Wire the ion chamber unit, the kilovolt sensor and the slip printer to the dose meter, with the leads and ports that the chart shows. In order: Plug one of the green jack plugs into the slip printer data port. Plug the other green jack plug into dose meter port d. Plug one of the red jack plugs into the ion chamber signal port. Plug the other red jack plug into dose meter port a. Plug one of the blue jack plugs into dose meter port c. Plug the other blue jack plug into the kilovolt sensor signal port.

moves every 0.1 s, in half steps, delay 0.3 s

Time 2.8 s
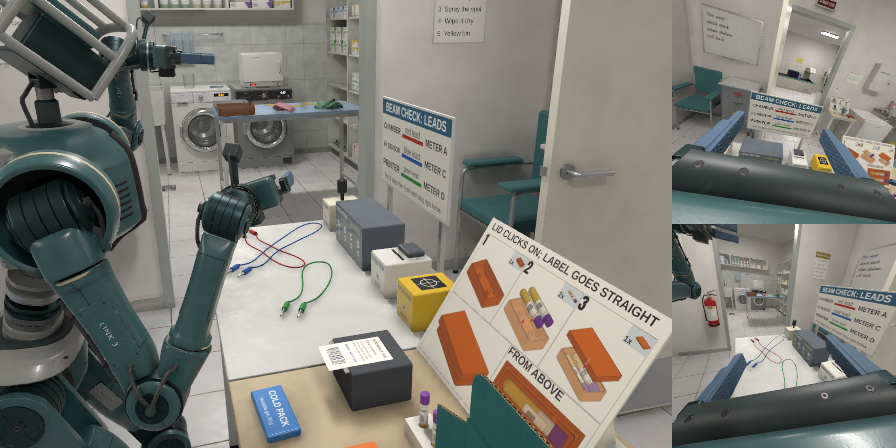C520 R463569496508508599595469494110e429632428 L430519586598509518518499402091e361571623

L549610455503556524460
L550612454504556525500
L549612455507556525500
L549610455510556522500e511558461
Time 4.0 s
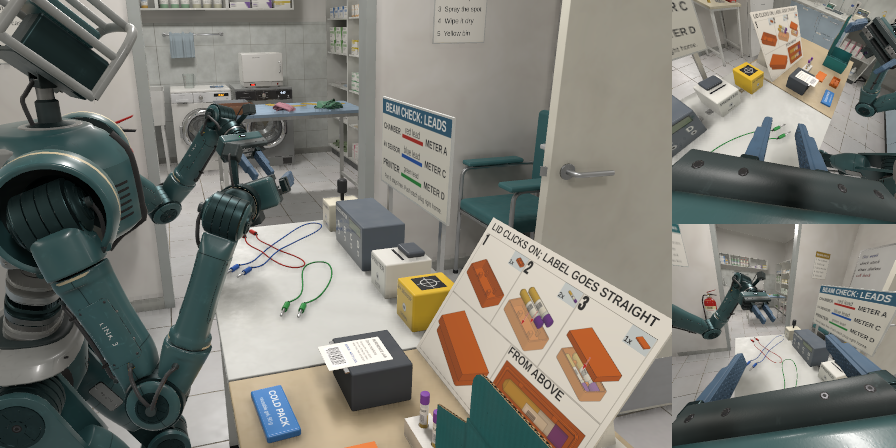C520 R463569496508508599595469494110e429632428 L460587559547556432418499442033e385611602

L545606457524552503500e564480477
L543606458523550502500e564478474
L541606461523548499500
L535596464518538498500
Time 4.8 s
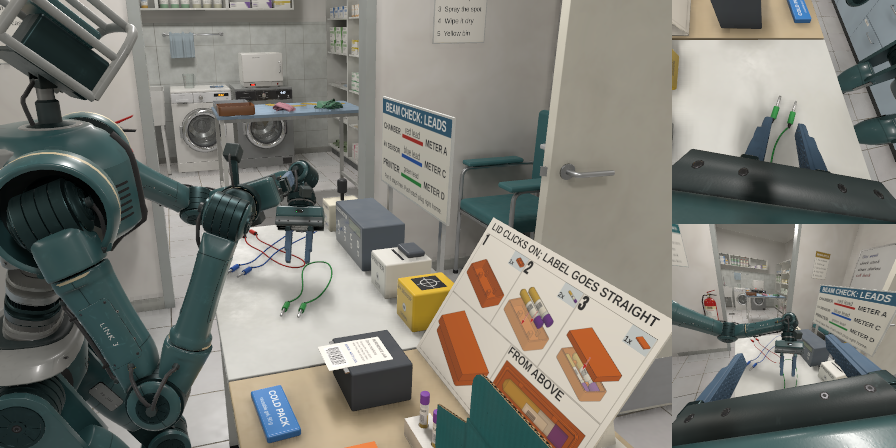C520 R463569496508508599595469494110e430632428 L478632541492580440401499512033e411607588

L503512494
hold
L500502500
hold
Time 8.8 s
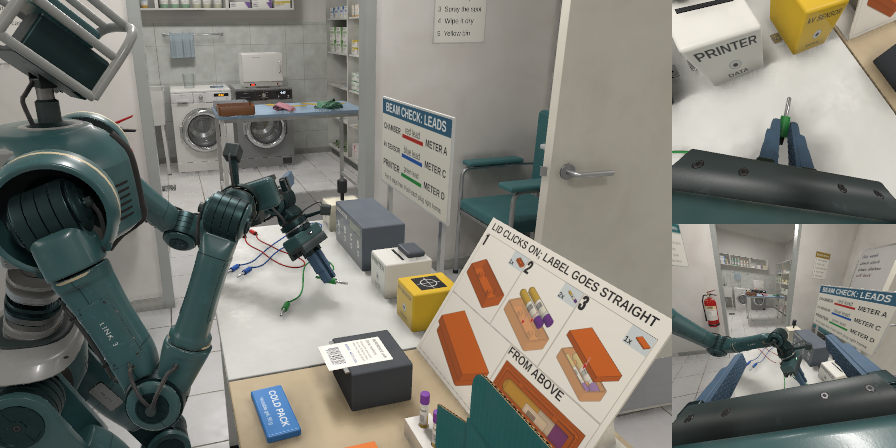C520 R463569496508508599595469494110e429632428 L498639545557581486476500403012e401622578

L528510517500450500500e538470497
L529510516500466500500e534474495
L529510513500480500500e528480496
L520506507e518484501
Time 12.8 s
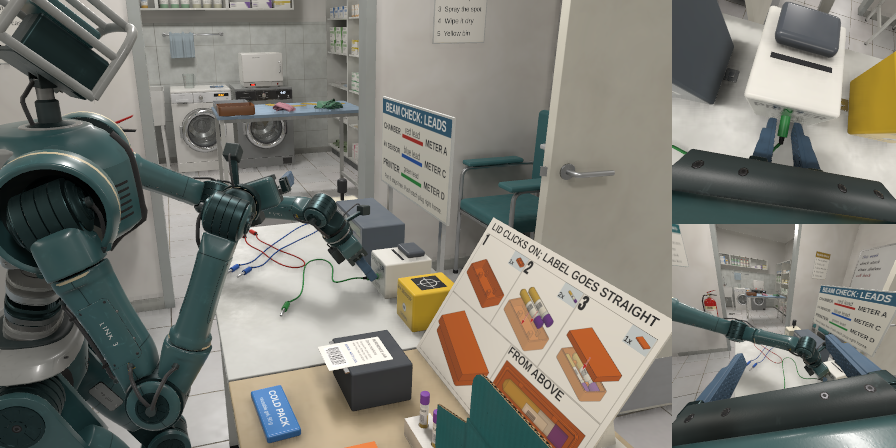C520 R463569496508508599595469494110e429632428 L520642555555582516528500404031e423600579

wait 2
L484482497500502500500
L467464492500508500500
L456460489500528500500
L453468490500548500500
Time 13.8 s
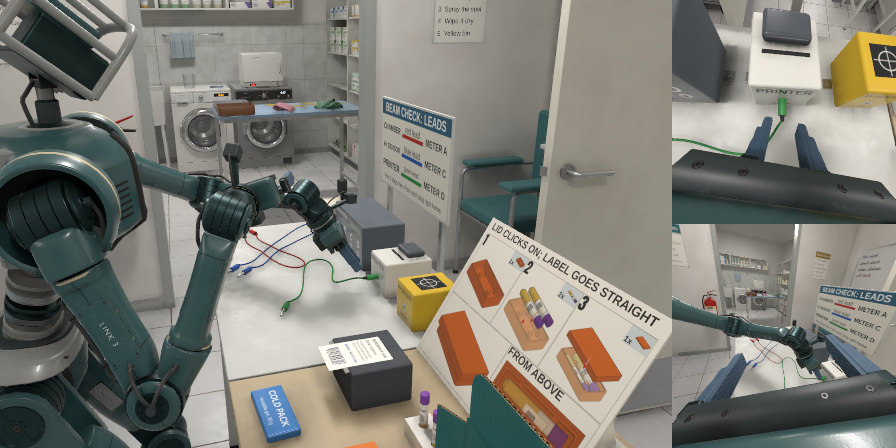C520 R463569496508508599595469494110e429632428 L509633552558582499497501400033e414599592

L441492490499568499500
L443496489497570500500
L443498489499570501500
L443500489500568500500
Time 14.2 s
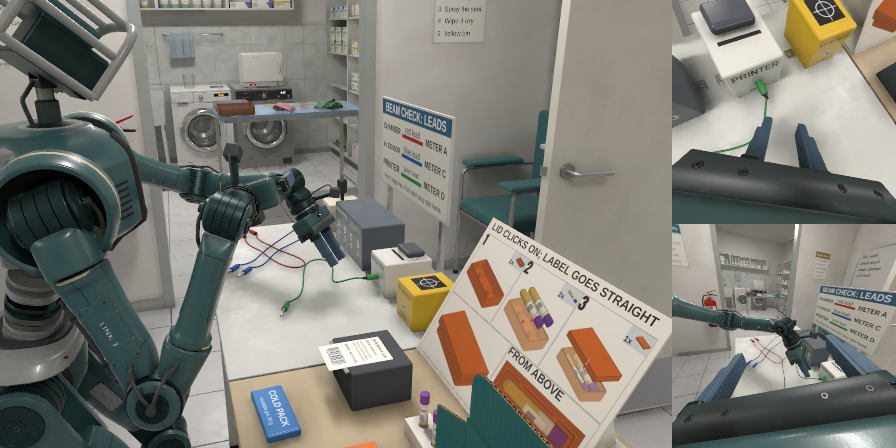C520 R463569496508508599595469494110e429632428 L497630550550582471449501414033e405596602

L443506489500568500500
L443510489499568501500
L447516484499568501500
L451520483500568500500
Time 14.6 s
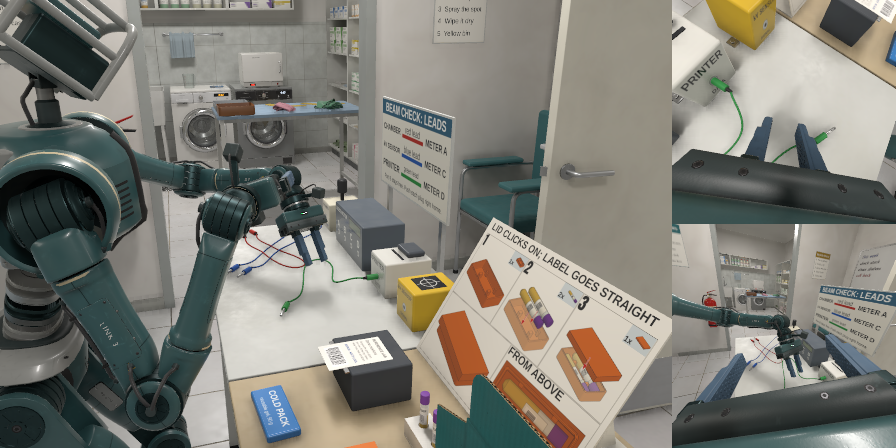C520 R463569496508508599595469494110e429632428 L484631547529582451413501450033e401594606

L459526482500562500500
L469528483500552500500
L478532483500536500500
L487530485500522500500
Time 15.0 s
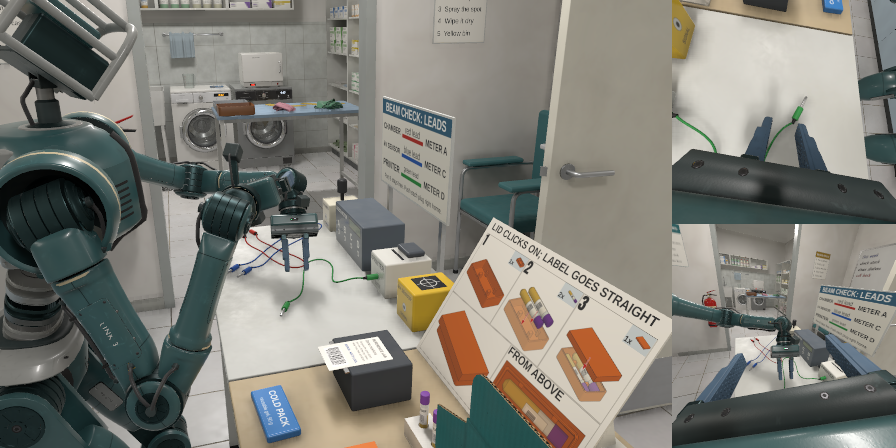C520 R463569496508508599595469494110e429632428 L473636543499582443400500502033e404595604

L492522490500510500500
L497512494
L500506497
hold
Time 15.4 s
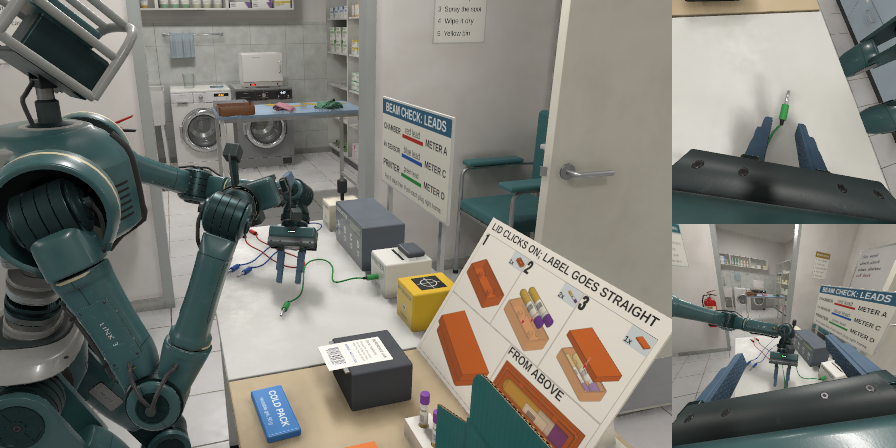C520 R463569496508508599595469494110e429632428 L470641540490582443401500516033e406597601

hold
hold
L498510485500500500494
L497522470
L496534469
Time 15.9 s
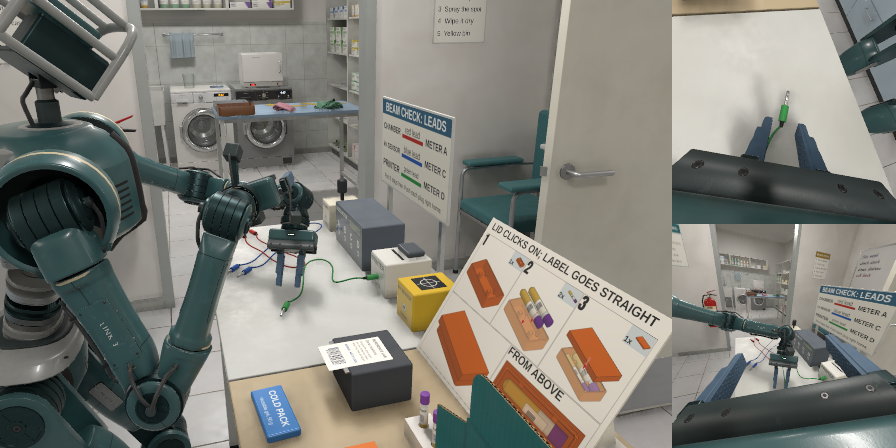C520 R463569496508508599595469494110e429632428 L470641540491582443401500516033e406598600

L498536479
L499530489
L500520494
L500510497
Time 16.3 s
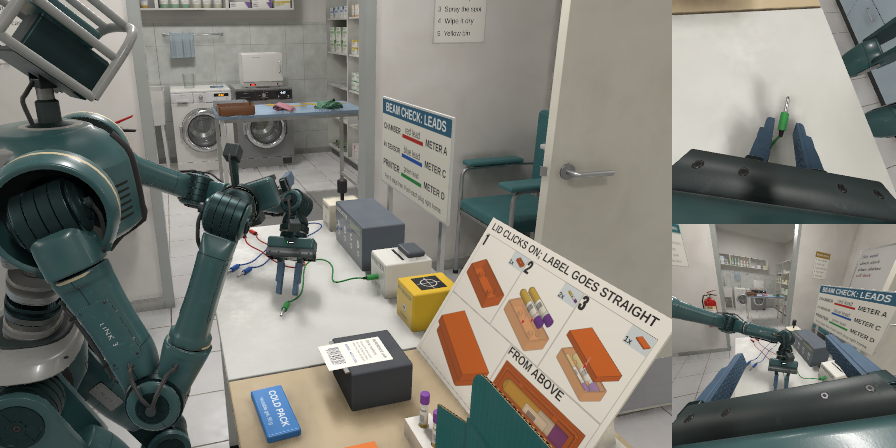C520 R463569496508508599595469494110e429632428 L470647535490582444401500516027e407601598

hold
hold
L500498500500500500473
hold
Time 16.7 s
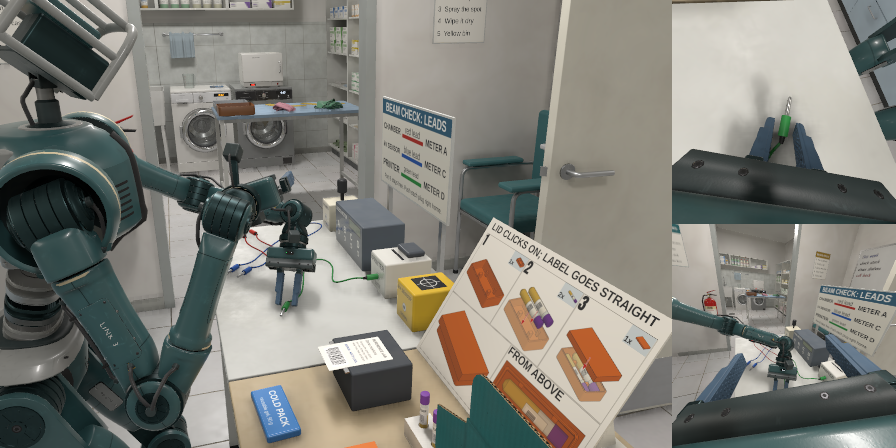C520 R463569496508508599595469494110e429632428 L470651534491582444401500516027e407602597

hold
L500500500
hold
hold
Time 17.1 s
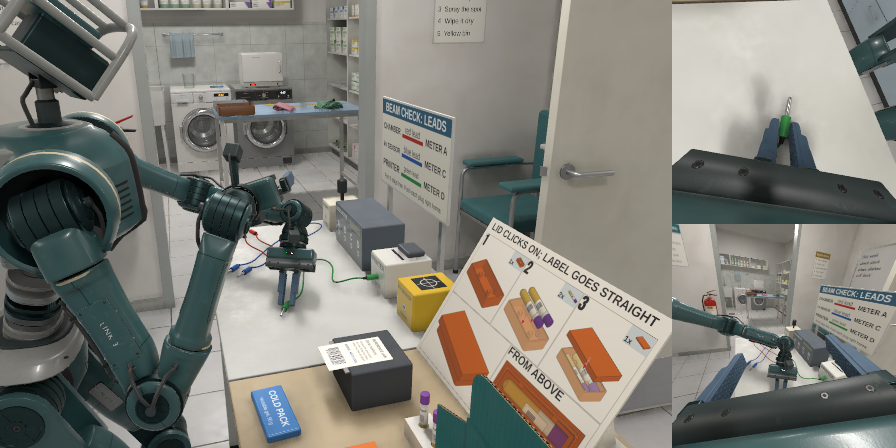C520 R463569496508508599595469494110e429632428 L470650534491582444401500516013e407602597

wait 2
L503478506500494500500
L506458514500484500500
L513454528500466500500
L518462540500452500500
L522470550500442500500
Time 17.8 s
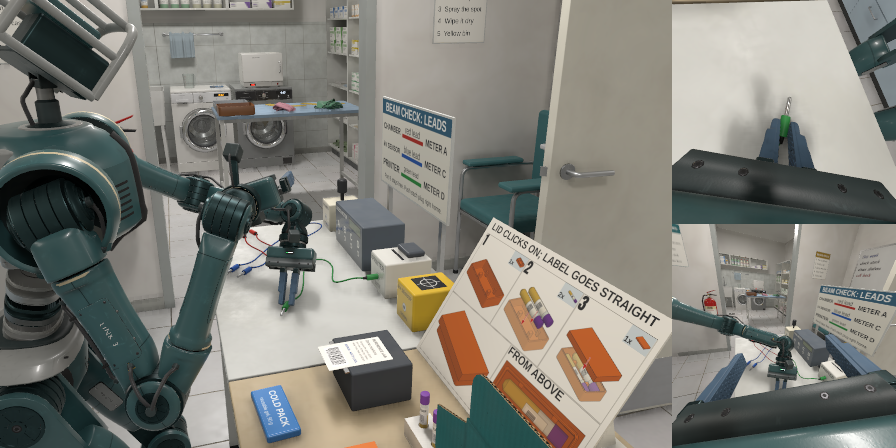C520 R463569496508508599595469494110e429632428 L470647534493582443401500513012e406600599

L525478555500436500500
L527486560500432500500
L527492562500432500500
L529494561500434500500
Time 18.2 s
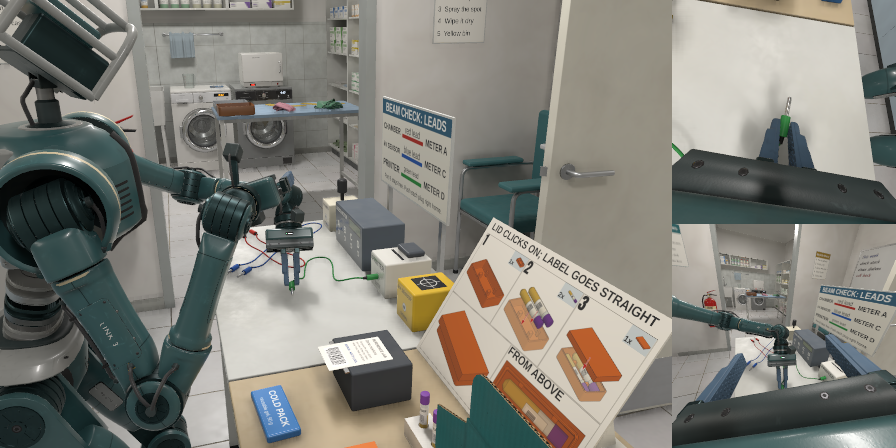C520 R463569496508508599595469494110e429632428 L474640544514582445403500476012e397597607

L529498561499434501500
L529500561499432501500
L529500561501432501500
L529500561501432501500
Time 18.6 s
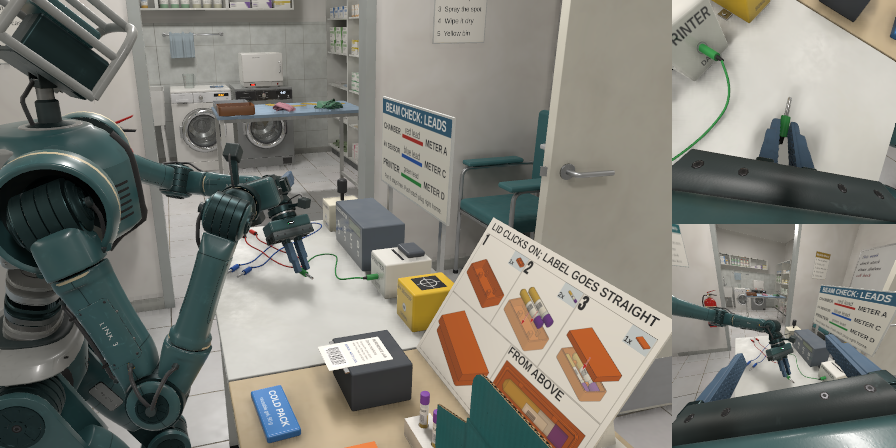C520 R463569496508508599595469494110e429632428 L481638559542582461431500427012e390596611

L529504561500434500500
L531506561500434500500
L530508559501434501500
L530512554500440500500
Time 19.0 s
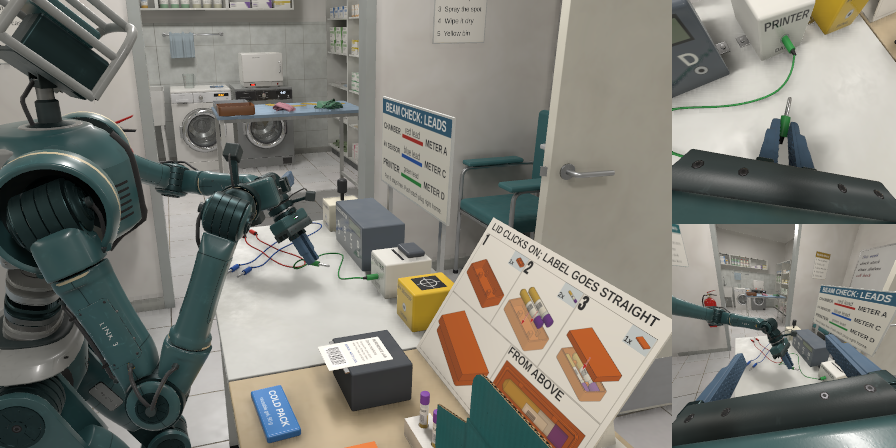C520 R463569496508508599595469494110e429632428 L486638571554582482469500405012e388597611

L529516545500450500500
L529518534500466500500
L530512524501482499500
L520508513
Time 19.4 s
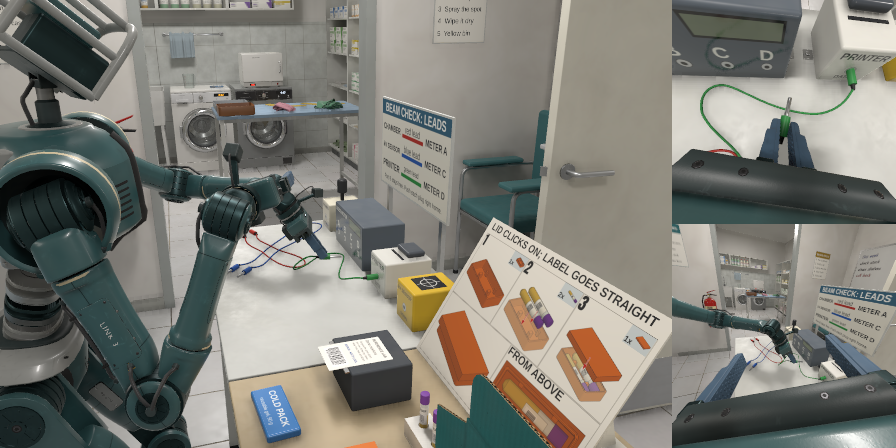C520 R463569496508508599595469494110e429632428 L493640583556582508514500401012e393600607

L512504505500498500500
hold
L503498500
hold
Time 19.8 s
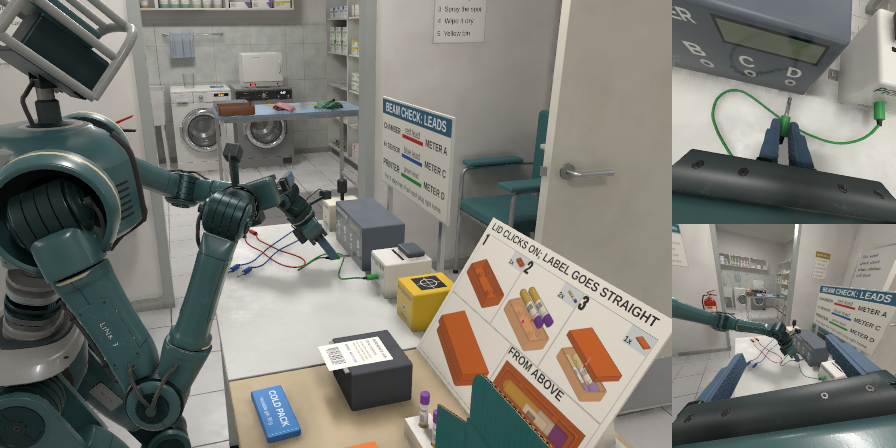C520 R463569496508508599595469494110e429632428 L498642587555582515527500404012e397601605

L500500500
hold
hold
L506498503500496500500
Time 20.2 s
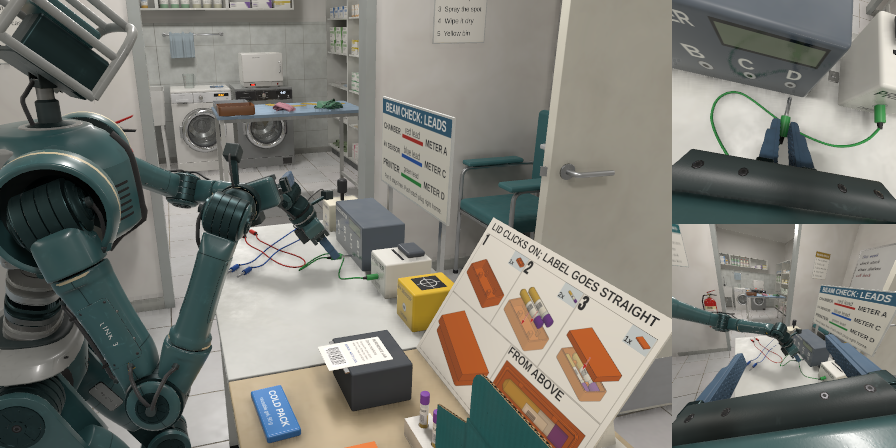C520 R463569496508508599595469494110e429632428 L498642587555582515527500404012e397601605

L510496507501494499500
L513494506
L512496505500498500500
L511498502500498500500
L511500502
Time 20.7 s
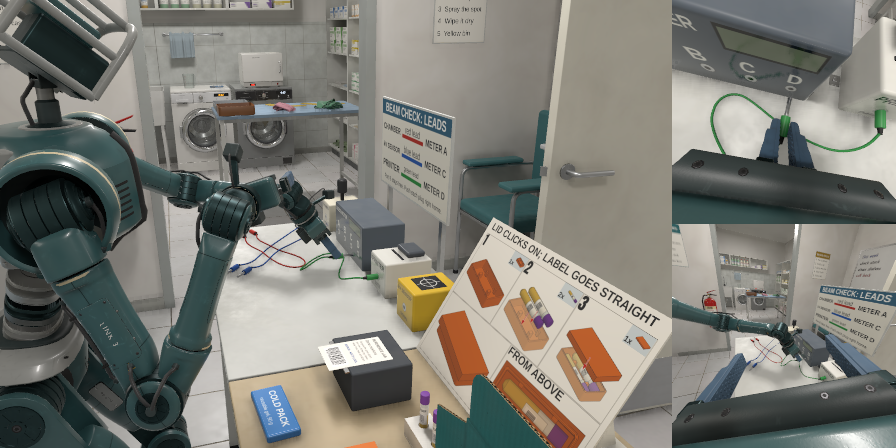C520 R463569496508508599595469494110e429632428 L500641589555582517529500404012e399601604

L512500505
L510500504
L507500501
L503498500
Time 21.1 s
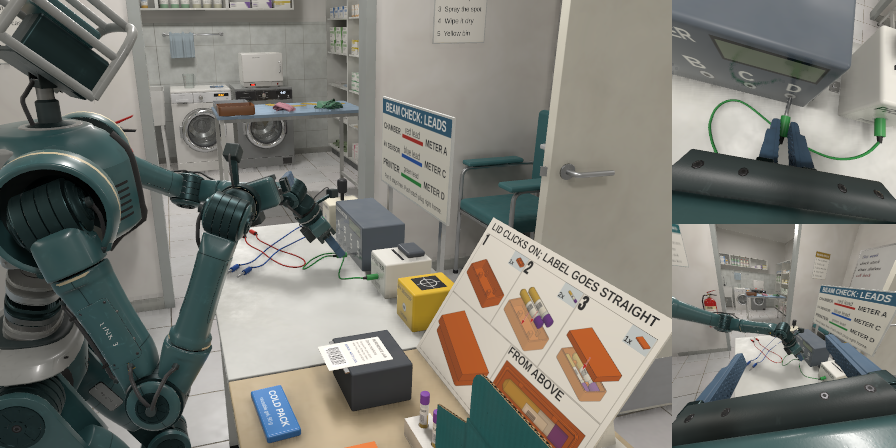C520 R463569496508508599595469494110e429632428 L502641589555582518530500405012e401601603

hold
hold
L511498502
L522498506
L526498507
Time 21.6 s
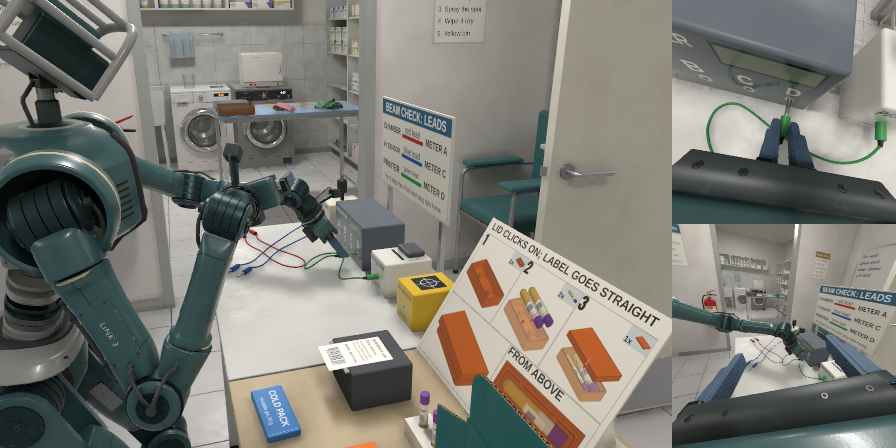C520 R463569496508508599595469494110e429632428 L503642589555582517530500405012e401600602

L530496508
L532496510
L533494511
L530494508
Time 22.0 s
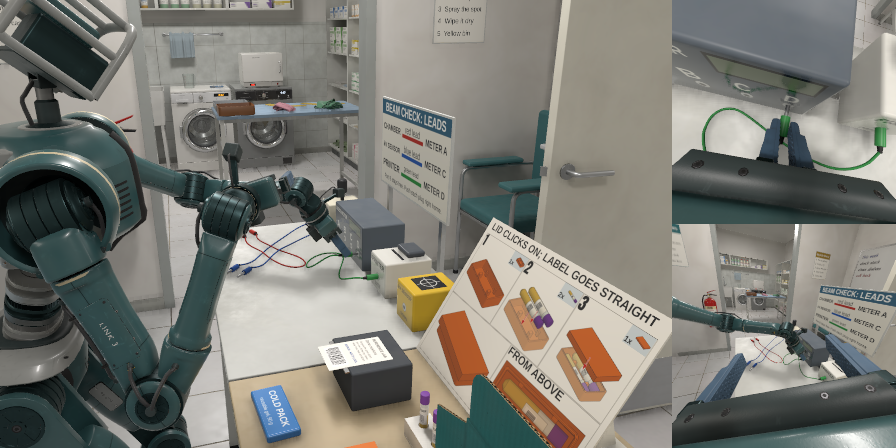C520 R463569496508508599595468494110e429632428 L507642590554582517530500405012e405600600

L519494506
hold
hold
L504496501
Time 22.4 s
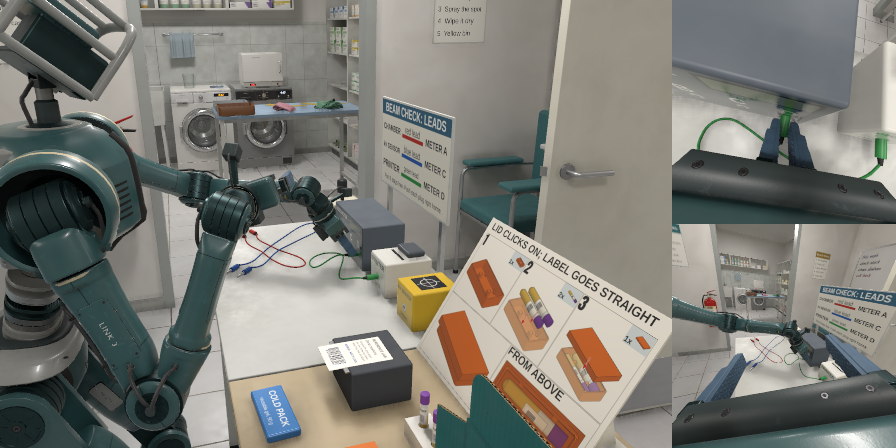C520 R463569496508508599595468494110e429632428 L509642591553583517530501405012e408599599

L497496500
L496498499
hold
hold
